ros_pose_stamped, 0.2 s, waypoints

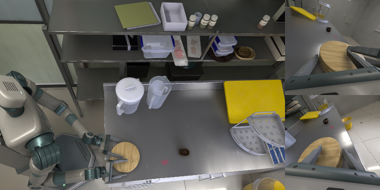R 405 -445 47, 83 -27 -49, -52 -70 -49, 90. L 451 -324 45, 65 -68 -35, -56 -74 38, 122. Camera 249 -605 1523, 35 34 -87, 82 -56 11
right_pose: {position: {x: 0.4047, y: -0.4447, z: 0.0468}, orientation: {x: -0.776, y: 0.380, z: -0.499, w: 0.069}}
right_gripper: {position: 0.0901}
left_pose: {position: {x: 0.4512, y: -0.3240, z: 0.0450}, orientation: {x: 0.806, y: -0.161, z: 0.468, w: 0.326}}
left_gripper: {position: 0.1216}

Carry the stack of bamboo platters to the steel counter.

right_pose: {position: {x: 0.4082, y: -0.4403, z: 0.0446}, orientation: {x: -0.772, y: 0.380, z: -0.501, w: 0.090}}
right_gripper: {position: 0.0865}
left_pose: {position: {x: 0.4440, y: -0.3299, z: 0.0459}, orientation: {x: 0.801, y: -0.165, z: 0.458, w: 0.348}}
left_gripper: {position: 0.1180}
